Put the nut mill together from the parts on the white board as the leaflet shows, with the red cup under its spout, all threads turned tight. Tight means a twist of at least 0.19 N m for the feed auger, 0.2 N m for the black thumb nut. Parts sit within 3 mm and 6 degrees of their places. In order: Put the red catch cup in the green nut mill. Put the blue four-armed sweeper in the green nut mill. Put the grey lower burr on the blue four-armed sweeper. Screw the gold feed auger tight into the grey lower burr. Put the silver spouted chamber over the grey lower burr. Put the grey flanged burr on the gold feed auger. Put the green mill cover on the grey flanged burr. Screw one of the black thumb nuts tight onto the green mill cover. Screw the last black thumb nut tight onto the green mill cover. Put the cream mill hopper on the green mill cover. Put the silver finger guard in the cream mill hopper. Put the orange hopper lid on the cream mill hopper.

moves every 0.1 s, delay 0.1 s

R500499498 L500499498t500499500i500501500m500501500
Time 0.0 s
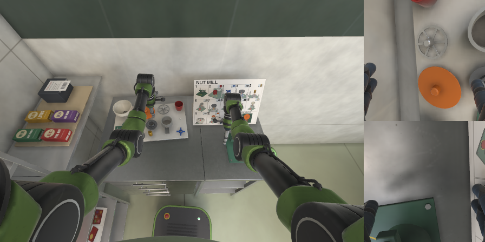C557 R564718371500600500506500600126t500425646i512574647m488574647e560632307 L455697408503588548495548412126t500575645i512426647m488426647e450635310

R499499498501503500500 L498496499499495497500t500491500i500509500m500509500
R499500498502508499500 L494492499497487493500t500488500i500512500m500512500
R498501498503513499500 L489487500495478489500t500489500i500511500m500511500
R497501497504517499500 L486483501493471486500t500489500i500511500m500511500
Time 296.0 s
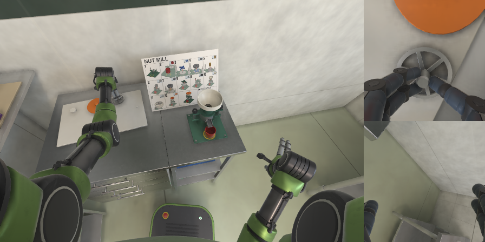C557 R603670316542562566533422553126t500425646i512574647m488574647e544656221 L398687415500600500450500586008t500514645i512487646m488491646e429628315

L500481499
L501486498t500493498i500508498m500505498
Lt500492497i500509497m500506498
Lt500491496m500507497
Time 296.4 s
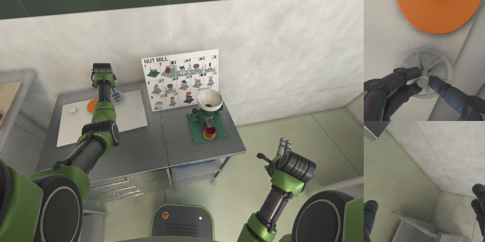C557 R603670316542562566533422553126t500425646i512574647m488574647e544656221 L398682415500600500450500586008t500514645i512487647m488491646e429628315

L500498499i500510496
hold
Lt500491497
hold
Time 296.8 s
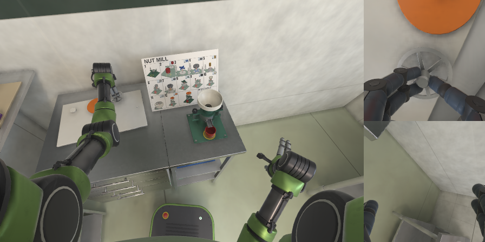C557 R603670316542562566533422553126t500425646i512574647m488574647e544656221 L398681415500600500450500586007t500513644i512487647m488492646e429628315

L506495496500502500500
L516490492500503500500
L529483486499505500500
L541477481499506500500
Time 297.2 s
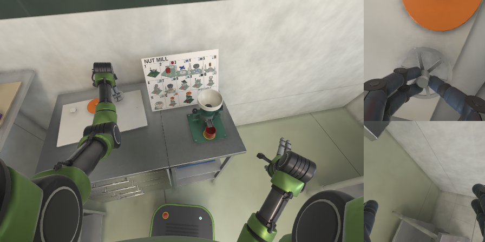C557 R603670316542562566533422553126t500425646i512574647m488574647e544656221 L401680413500600500452500588007t500513645i512487647m488492646e430629314

L549472477499507500500
L553470475499508500500
L555469474499508500500
L556468474499508500500
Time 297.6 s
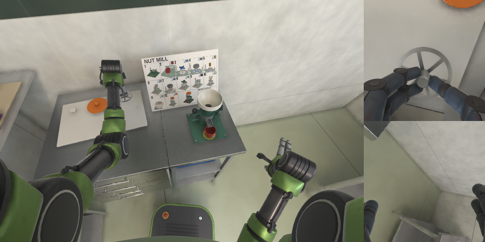C557 R603670316542562566533422553126t500425646i512574647m488574647e544656221 L418670406499600500460500592007t500513645i512487647m488492646e437637308

L556468474498508500500
L556468474498507499500
L557469475498508499500
L558470477498508499500
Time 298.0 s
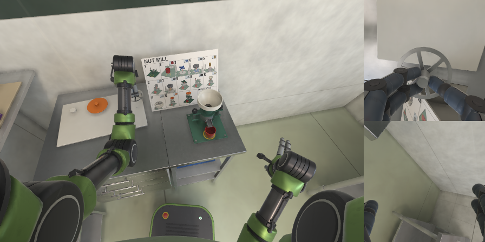C557 R603670316542562566533422553126t500425646i512574647m488574647e544656221 L438659397499600499468501595007t500513645i512487647m488492646e444641304

L560471480498509500500
L561471483498509500500t500492497i500511496m500505498
L562472485499509499500
L562473486499509499500
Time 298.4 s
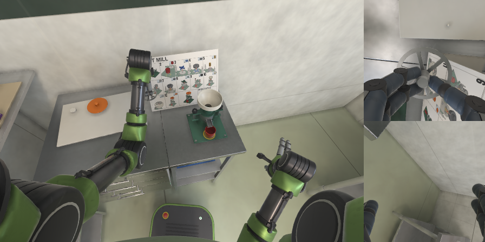C557 R603670316542562566533422553126t500425646i512574647m488574647e544656221 L459649391499600497479503598007t500513645i512487647m488492646e453641304

L562474487499508499500
L562474487499508499500
L562475487498508499500
L562475486498508499500
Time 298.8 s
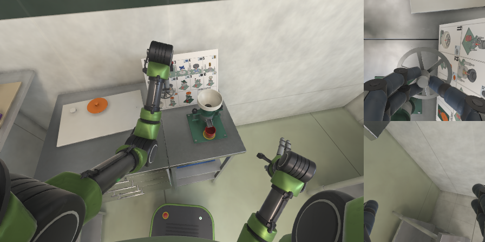C557 R603670316542562566533422553126t500425646i512574647m488574647e543656221 L482640387499600496489504599007t500513645i512487647m488492646e463637306

L562477486499507500500
L563480486499507500500
L564486486499507499500
L564492487499507499500
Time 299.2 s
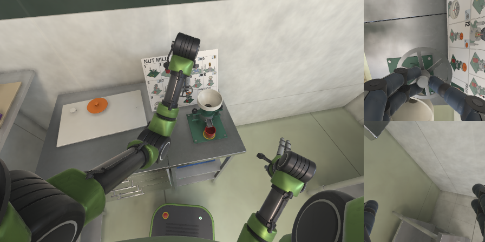C557 R603670316542562566533422553126t500425646i512574647m488574647e543656221 L505632382499600494499506600007t500513645i512487647m488492646e474632308

L559500487499507499500
L552506488500506499500
L542510490500505499500
L532511492500504499500
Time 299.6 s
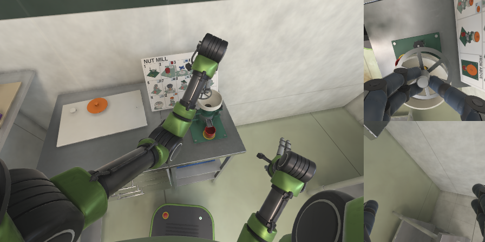C557 R603670316541562566533422553126t500425646i512574647m488574647e543656221 L525633378499600494507506600007t500513645i512487647m488492646e485627307

L520509495
L510504497
hold
Li500511495
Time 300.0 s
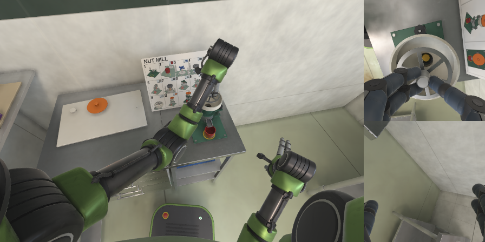C557 R603670316541562566533422553126t500425646i512574647m488574647e543656221 L533636377499600493509507599007t500513645i512487647m488492646e488626305

hold
hold
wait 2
L497499499
hold
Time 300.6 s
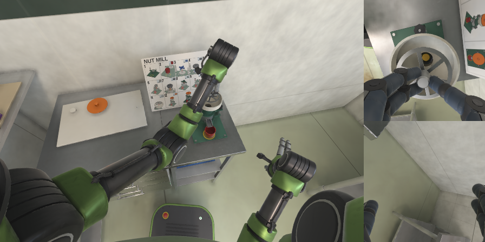C557 R603670316541562566533422553126t500425646i512574647m488574647e543656221 L533636377499600493509507599007t500514645i512488646m488492646e488626305

hold
L498499498
hold
hold
L500500498502500501500
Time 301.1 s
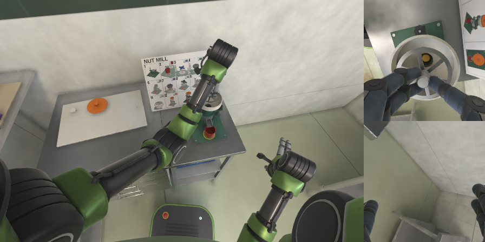C557 R603670316541562566533422553126t500425646i512574647m488574647e543656221 L532636377499600493509507599007t500514645i512488646m488492646e488627305

L500501497503500502500
L500506497
L499510498
L499514499i500512495m500504499
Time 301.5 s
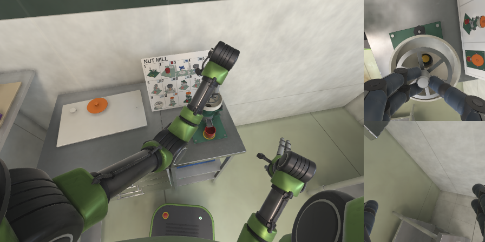C557 R603670316541562566533422553126t500425646i512574647m488574647e543656221 L533637377498600496509504599007t500514645i512488646m488492646e489628304

L499515499
L499515499
L499515499
L499515499
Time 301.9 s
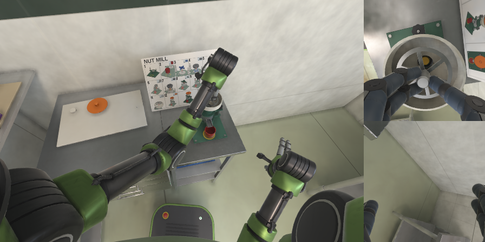C557 R603670316541562566533422553126t500425646i512574647m488574647e543656221 L533643377497600496509504599007t500514645i512488646m488492646e487630302

L499514499
L498511499
L498507499
L499503499
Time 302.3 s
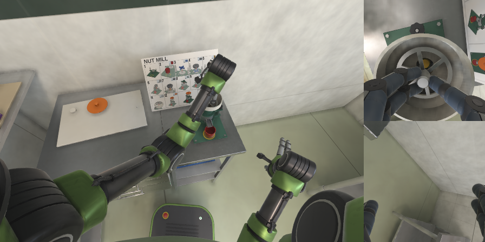C557 R603670316541562566533422553126t500425646i512574647m488574647e543656221 L533648377497600496509505599007t500514645i512488646m488492646e486632301

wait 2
L499500499t500496498i500506497m500502499
Lt500499500i500500501m500499500
Lt500501500i500498500m500498500
Lt500503500i500497500m500497500
Lt500504500i500496499m500496500
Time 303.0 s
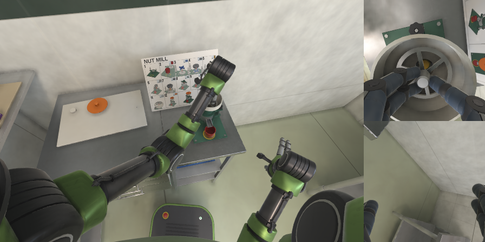C557 R603670316541562566533422553126t500425646i512574647m488574647e543656221 L533649377497600496509504599010t500515645i512486647m488491646e486632300

Lt500508500i500493500m500488500
Lt500506500i500494500m500488500
Lt500503500i500496500m500492500
hold
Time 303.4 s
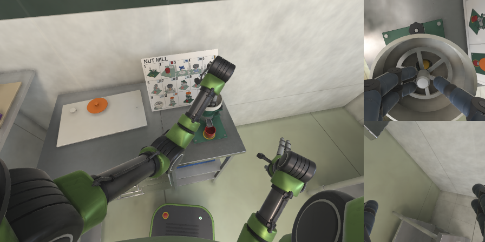C557 R603670316541562566533422553126t500425646i512574647m488574647e543656221 L533649377497600496509504599025t500522645i512480647m488480646e486632300

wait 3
L499495499
L499490499
L499482499
L497477499t500506500i500495500m500495500
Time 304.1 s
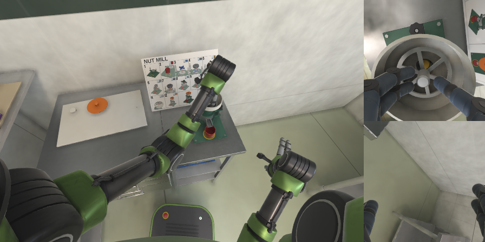C557 R603670316541562566533422553126t500425646i512574647m488574647e543656221 L533648377497600496509504599026t500522645i512479646m488479646e486632301

L486477500500498500500t500508500i500493500m500493500
L473480503500497500500
L458480505500496500500
L448481507501495500500
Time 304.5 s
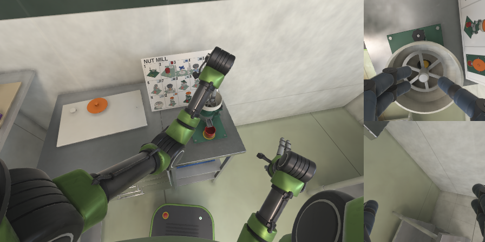C557 R603670316541562566533422553126t500425646i512574647m488574647e543656221 L529640377497600496508504600038t500528645i512473646m488473646e486630303

L441486508501494500500
L437495509500493500500
L436504509500493501500
L437510509500493501500
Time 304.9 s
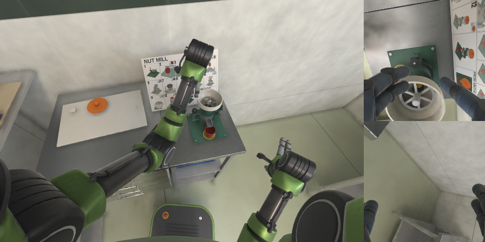C557 R603670316541562566533422553126t500425646i512574647m488574647e543656221 L509635380498600497501503600041t500530645i512472646m488472646e478633305

L438514509501493501500
L438516509501493500500
L437518508501492500500
L438518508501492500500
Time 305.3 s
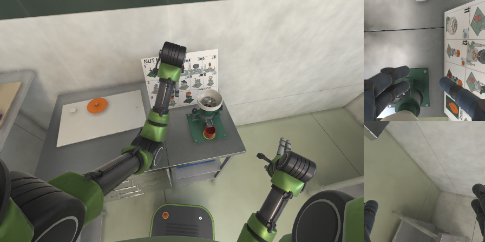C557 R603670316541562566533422553126t500425646i512574647m488574647e543656221 L487640384498600497492503600041t500530645i512472646m488472646e467638304

L438519509501492500500
L439519509501492500500
L439519509500491500500
L439519509501490500500
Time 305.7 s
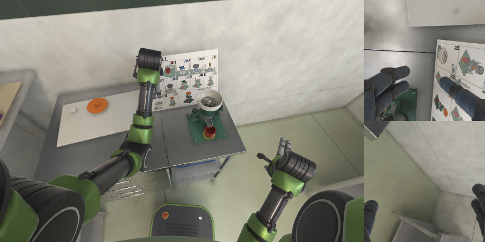C557 R603670316541562566533422553126t500425646i512574647m488574647e543656221 L465647387499600498482502598041t500530645i512472646m488472646e456641302

L439519509501489501500
L439519509501489501500
L439519508501490500500
L439519508501490500500
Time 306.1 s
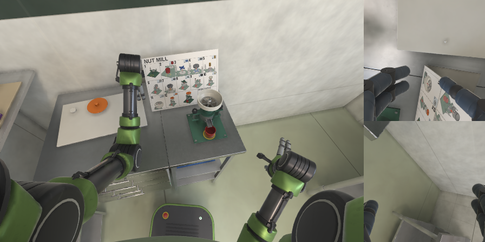C557 R603670316541562566533422553126t500425646i512574647m488574647e544656221 L443654390499600498469501595041t500530645i512472646m488472646e447643301

L439519508501491500500
L439519509501491500500
L439519509501491500500
L439519509501491500500
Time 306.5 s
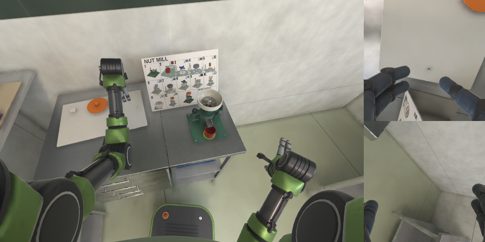C557 R603670316541562566533422553126t500425646i512574647m488574647e544656221 L421661394500600498458501591041t500530645i512472646m488472646e439642301

L439518509501491501500
L440518509501491501500
L440519508501491501500
L441518508501492500500
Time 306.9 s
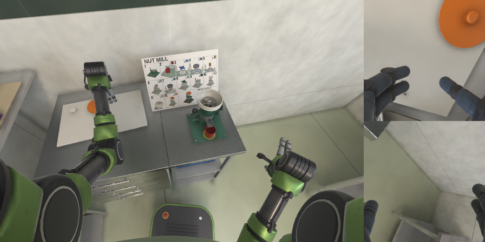C557 R603670316541562566533422553126t500425646i512574647m488574647e544656221 L399668397500600499448501586041t500530645i512472646m488472646e431639303

L445518508501492500500
L450517507501492500500
L458515506501493501500
L467511504501494501500
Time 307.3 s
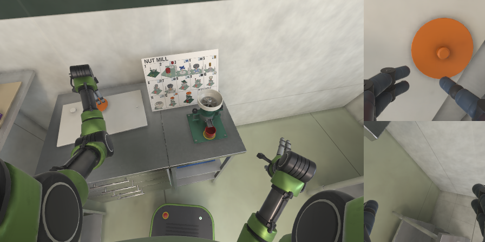C557 R603670316542562566533422553126t500425646i512574647m488574647e544656221 L379676400501600499440501580041t500530645i512472646m488472646e422634307

L480506502
hold
hold
L501499499
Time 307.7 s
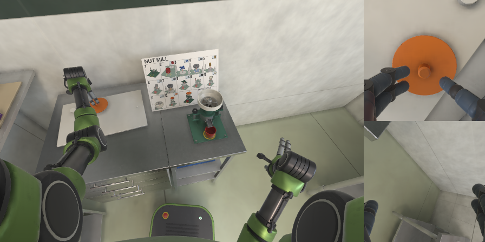C557 R603670316542562566533422553126t500425646i512574647m488574647e544656221 L370679401501600500436501577041t500530645i512472646m488472646e418630310

hold
L501500499
L502506500
L504513501
L504518500
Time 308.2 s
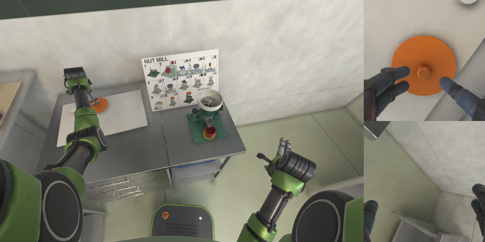C557 R603670316542562566533422553126t500425646i512574647m488574647e544656221 L370680401500600500436500577041t500530645i512472646m488472646e418630310

L502518500501499500500
L501514499
L501509499
hold
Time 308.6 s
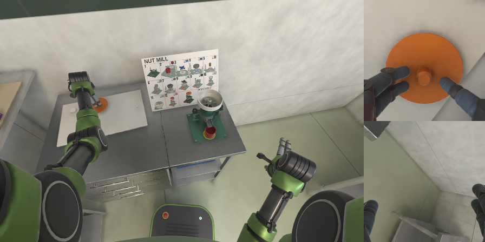C557 R603670316542562566533422553126t500425646i512574647m488574647e544656221 L371686402500600500435500576041t500530645i512472646m488472646e418630309

L501501499
hold
Lt500496500i500505500m500504500
hold
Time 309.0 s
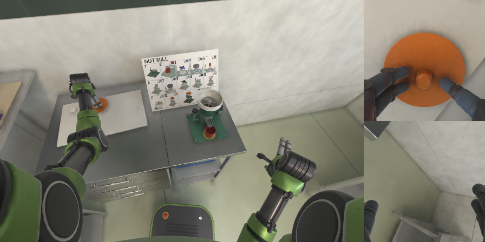C557 R603670316542562566533422553126t500425646i512574647m488574647e544656221 L371688402500600500435500576041t500530645i512472646m488472646e418630309

Lm500504500
Lt500496500i500505500m500504500
Lt500496500i500505500m500504500
Li500505500m500504500
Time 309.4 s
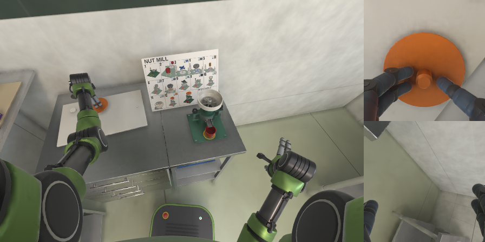C557 R603670316542562566533422553126t500425646i512574647m488574647e544656221 L371688402500600501435500576032t500525645i512477646m488476646e418630309

Lt500496500i500505500m500504500
Lt500496500i500505500m500504500
Li500505500m500504500
Lt500496500i500505500m500504500
